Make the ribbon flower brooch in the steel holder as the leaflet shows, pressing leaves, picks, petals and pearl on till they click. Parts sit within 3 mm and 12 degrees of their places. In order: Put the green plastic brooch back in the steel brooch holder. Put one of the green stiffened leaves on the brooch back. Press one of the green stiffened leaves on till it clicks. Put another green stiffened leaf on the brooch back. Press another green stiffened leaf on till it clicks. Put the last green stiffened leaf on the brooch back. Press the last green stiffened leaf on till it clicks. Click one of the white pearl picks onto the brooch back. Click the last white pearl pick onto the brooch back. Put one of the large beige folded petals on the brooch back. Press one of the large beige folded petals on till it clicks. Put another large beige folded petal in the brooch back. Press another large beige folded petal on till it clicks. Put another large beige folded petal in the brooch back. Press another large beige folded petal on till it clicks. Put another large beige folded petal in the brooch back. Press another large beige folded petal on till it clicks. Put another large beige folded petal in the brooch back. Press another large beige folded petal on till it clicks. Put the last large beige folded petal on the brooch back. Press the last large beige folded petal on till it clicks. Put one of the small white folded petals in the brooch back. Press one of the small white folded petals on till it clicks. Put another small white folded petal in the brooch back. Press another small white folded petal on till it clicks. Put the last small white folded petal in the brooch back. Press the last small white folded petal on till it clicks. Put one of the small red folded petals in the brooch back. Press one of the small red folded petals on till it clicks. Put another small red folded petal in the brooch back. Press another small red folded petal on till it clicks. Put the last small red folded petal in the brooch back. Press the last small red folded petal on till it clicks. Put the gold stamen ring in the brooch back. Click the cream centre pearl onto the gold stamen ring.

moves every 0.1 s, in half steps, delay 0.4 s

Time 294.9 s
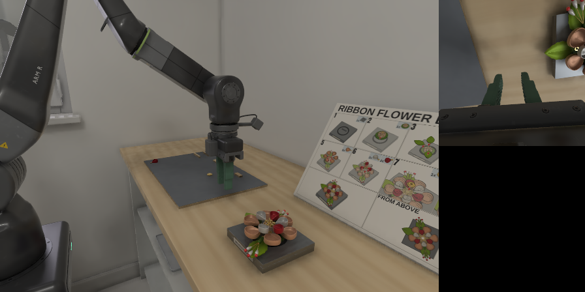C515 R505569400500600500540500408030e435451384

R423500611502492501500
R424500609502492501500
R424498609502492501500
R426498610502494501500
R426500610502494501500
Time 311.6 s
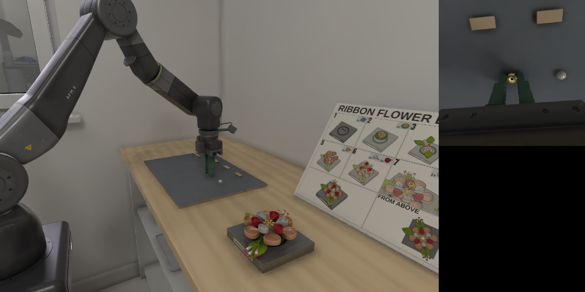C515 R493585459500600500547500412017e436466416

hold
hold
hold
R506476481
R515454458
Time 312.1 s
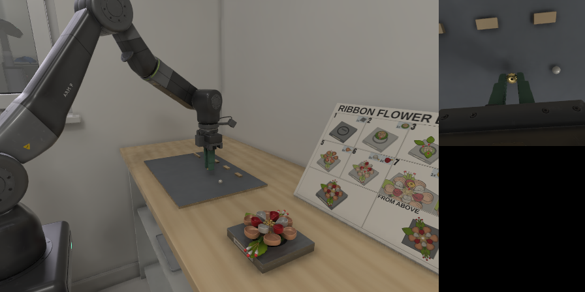C515 R493579459500600500547500412017e435464414

R524446426
R534456400
R542474386
R545492381
R543498380
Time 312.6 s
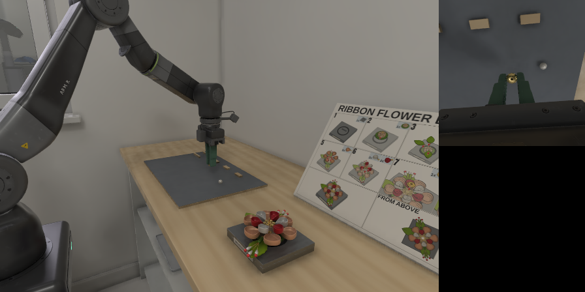C515 R495573453500600500547500412017e434461411

R543498380
R542498381
R542500381
R542500381
R543500380
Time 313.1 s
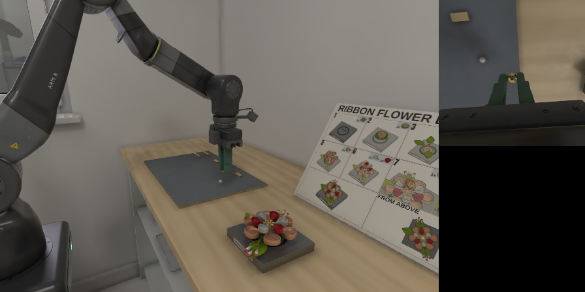C515 R507569422499600501547501412017e437455395

R543498380
R541498383
R538498397
R532500415
R517508445
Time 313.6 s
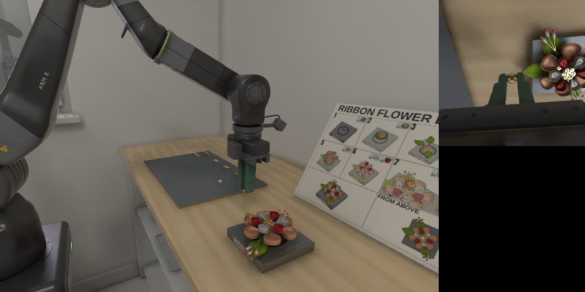C515 R519569390499600501547501412017e444455382

R508514474
hold
R498502499
hold
hold
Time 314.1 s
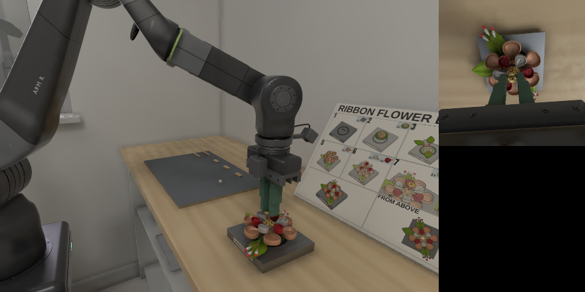C515 R527570367499600501547501412017e451458371

hold
hold
R496498502
R495498504
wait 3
R497500501
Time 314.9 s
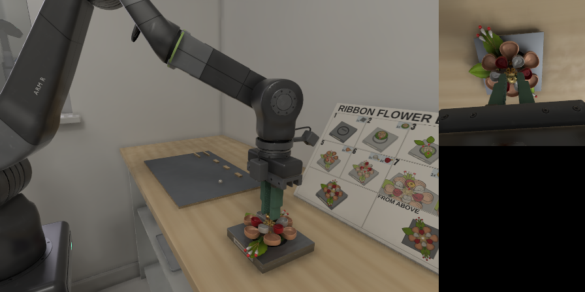C515 R527571367500600500547500412017e452458371

R497502501
R497504501
hold
R498504499
R498508499
R497510501
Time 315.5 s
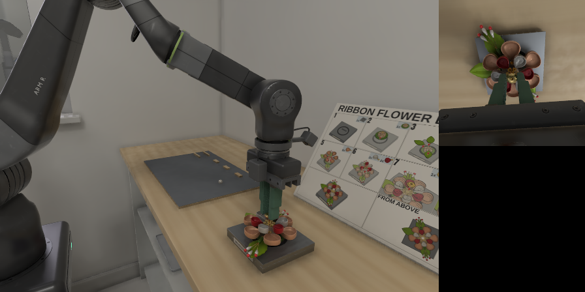C515 R527571367500600500547500412017e452458371

R497506501
R497502501
hold
hold
R497498501500500500510
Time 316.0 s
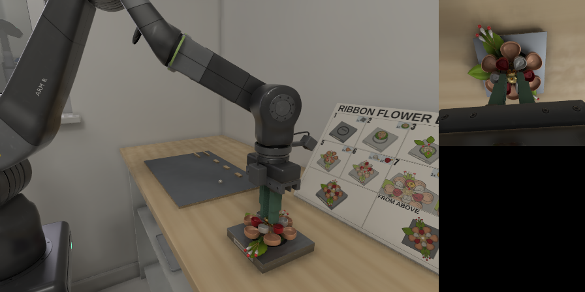C515 R527574367500600500547500412017e453459371

R497498501500500500504
hold
hold
hold
hold
R499496502
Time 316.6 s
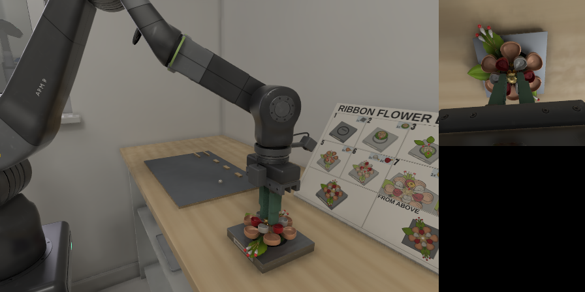C515 R527574367499600500547500412017e453459371

R498482503
R495468513501500498507
R482474543
R472490578
R463498606
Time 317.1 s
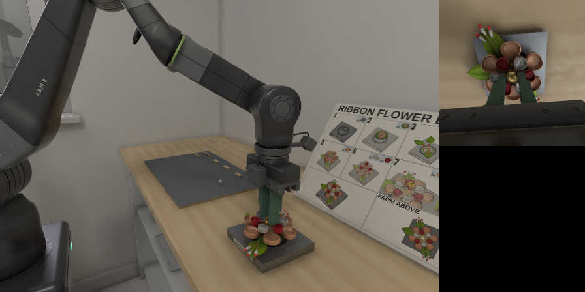C515 R527574367499600500547500412021e453459371

R459498621
R456496627
R455498628500500500500
R455500628
R456500627
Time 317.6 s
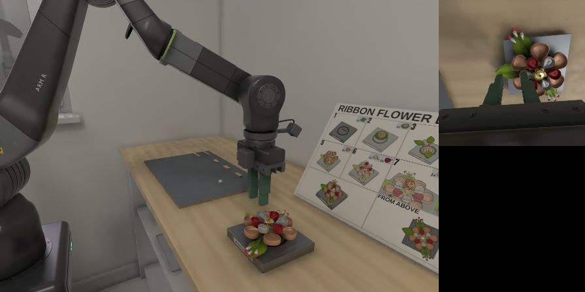C515 R522570383500600500547500412028e447456378

R457500628
R458504623
R463524601
R475544573
R487548539
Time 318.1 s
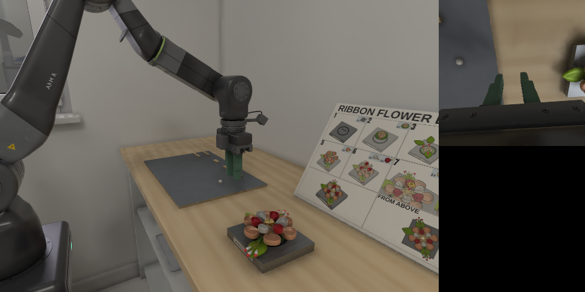C515 R511569414500600500547499412028e439456392

R495538513
R498518499
R499504497
hold
hold
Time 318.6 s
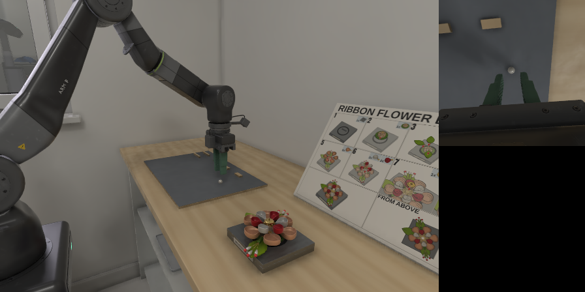C515 R502577442500600500547499412028e439461406

hold
hold
R500498496
hold
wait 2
R498512499
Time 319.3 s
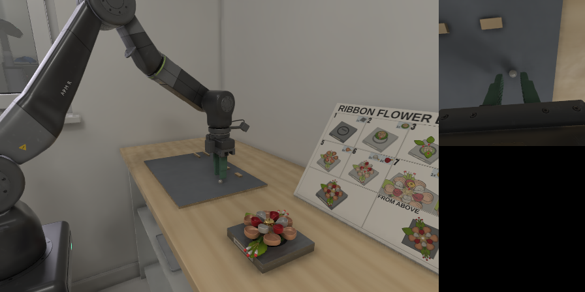C515 R502580442500600500547500412028e439462406

R498526499
R498526499
R499516497
R499508497
R500504500500500500500
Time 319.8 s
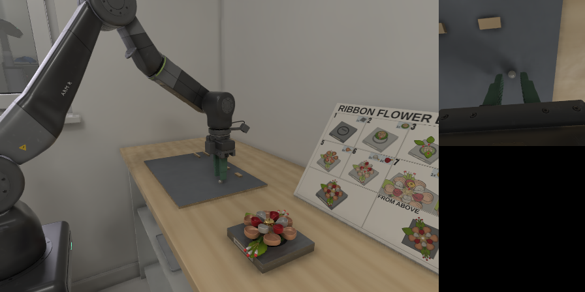C515 R502582442500600500547500412028e440462407

R500500500
hold
R498498499500500500472
R498498499
hold
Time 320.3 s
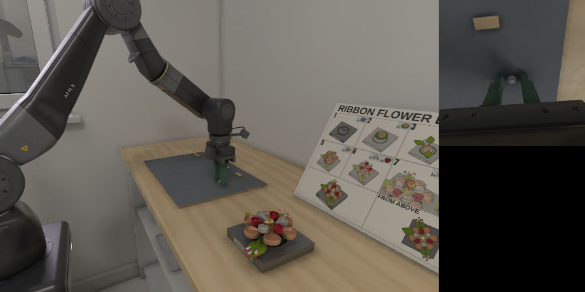C515 R502585442500600500547500412028e442464408

hold
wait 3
R499492497
R499484497
R498474499
R498470499
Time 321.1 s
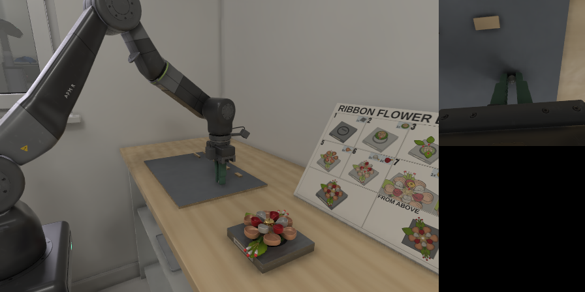C515 R502585442500600500547500412013e442464408

R498480499
hold
hold
R506472478
R513446452
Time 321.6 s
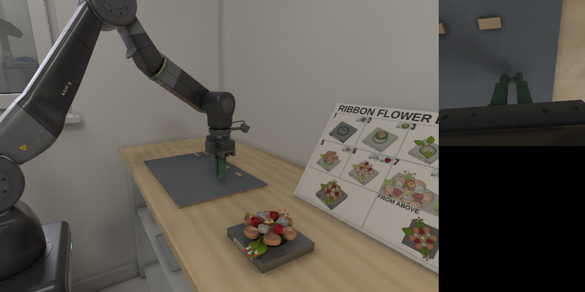C515 R502580442500600500547500412013e440462407

R527444416
R536460387
R543478372
R542490370
R542498370
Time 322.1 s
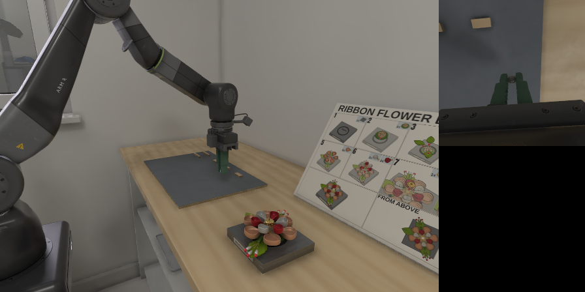C515 R504573435500600500547500412013e438459402

R542500370
R542500370
R541498371
R538498381
R532500399
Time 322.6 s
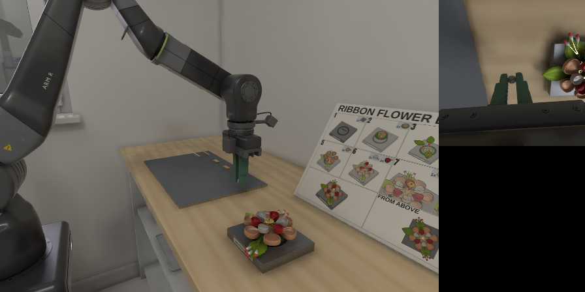C515 R516569400500600501547501412013e442455386

R519508435
R508514470
R502510492
hold
hold
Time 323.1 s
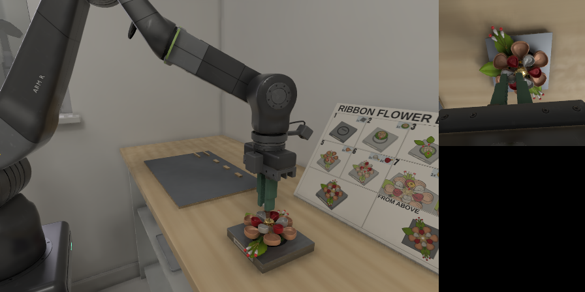C515 R527569369500600501547501412013e450457373

hold
hold
hold
R496498502
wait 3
R498500499
R498504499
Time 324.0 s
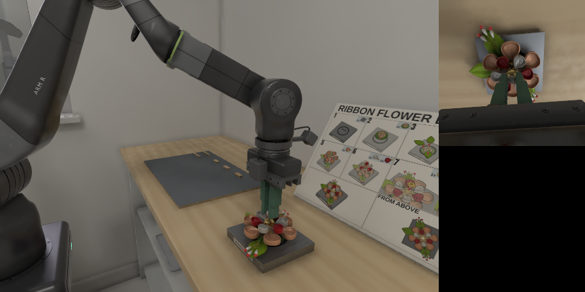C515 R527571367500600500547500412013e452458371

R498506499
R497504501
R497504501
R497504501
hold
hold
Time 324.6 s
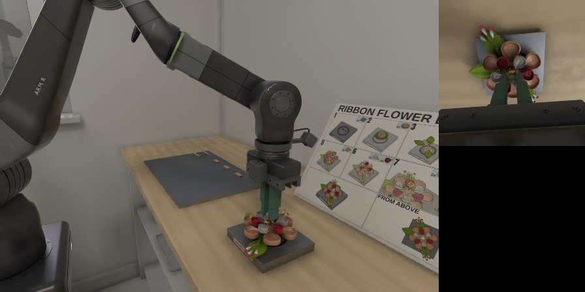C515 R527572367500600500547500412013e452459371

hold
R497506501
R497512501
R497514501
R497518501
R497518501
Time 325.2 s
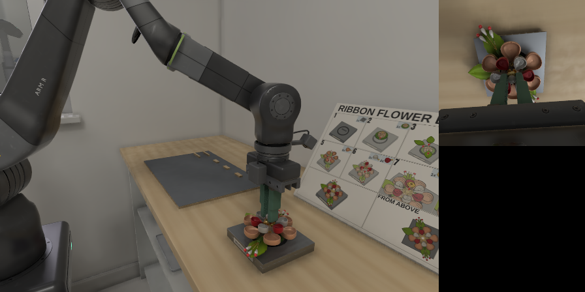C515 R527573367500600500547500412013e453459371

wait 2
R497508501
R497502501502500501510
R497500501500500500505
R497500501500500500500
hold
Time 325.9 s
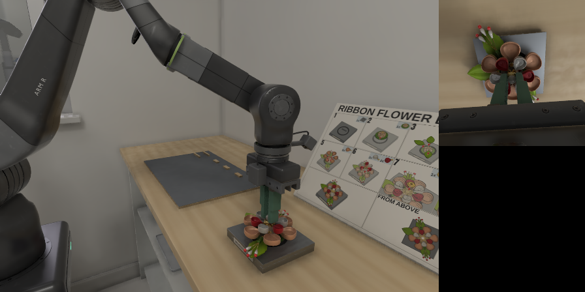C515 R527573367500600500547500412013e453459371

hold
hold
R497494501
R496478500
R490460497
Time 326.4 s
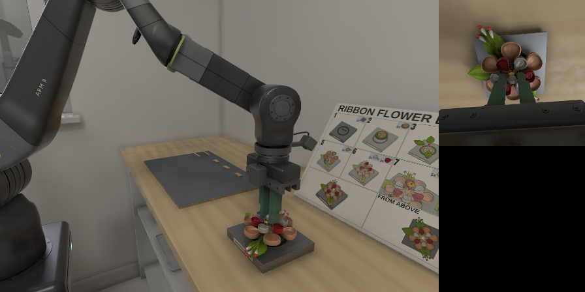C515 R527574367500600500547500412018e453459371

R469438485
R449422473
R428414464
R420420459500500500540
R434442467500500500540
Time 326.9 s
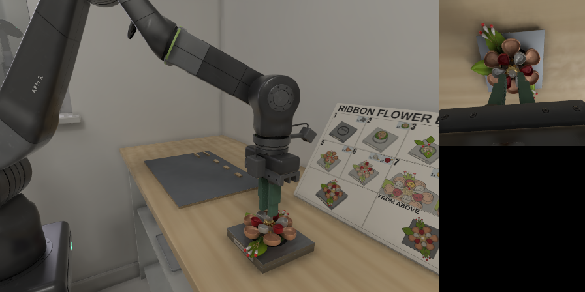C515 R526568367500600500547500412018e450457371

R457468478499500502540
R480488491499500502540
R492496498499500502540
R497498501500500500540
R499500502500500500530
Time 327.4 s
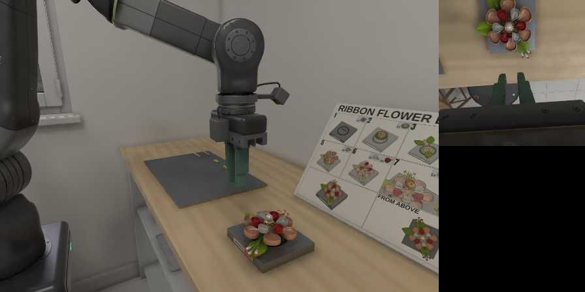C515 R509549358501600501547500412018e428446365

hold
hold
hold
R498498499
hold
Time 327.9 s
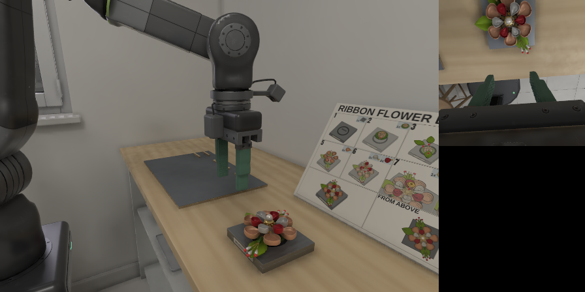C515 R507548357500600500547500412058e426445365

hold
hold
hold
hold
hold
